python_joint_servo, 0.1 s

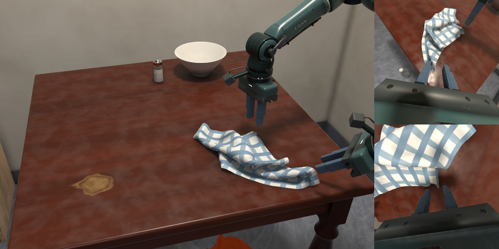R joints -42 109 20 98 -77 65 0, 407 -460 67, 0 2 -100, 27 -96 -1, 31. L joints 78 -9 -105 106 -153 70 83, 329 -225 72, 50 -55 -67, -74 -67 0, 30. Torso joints 313. Camera 806 380 664, -20 -80 -56, -97 24 -1
right.servo_j([-0.736, 1.909, 0.356, 1.712, -1.345, 1.138, 0.000])
right.gripper.move(0.031)
left.servo_j([1.367, -0.163, -1.825, 1.849, -2.671, 1.216, 1.451])
left.gripper.move(0.030)
torso.move(0.313)

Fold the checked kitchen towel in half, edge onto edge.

right.servo_j([-0.736, 1.903, 0.356, 1.714, -1.348, 1.133, -0.023])
left.servo_j([1.371, -0.150, -1.824, 1.852, -2.667, 1.212, 1.446])
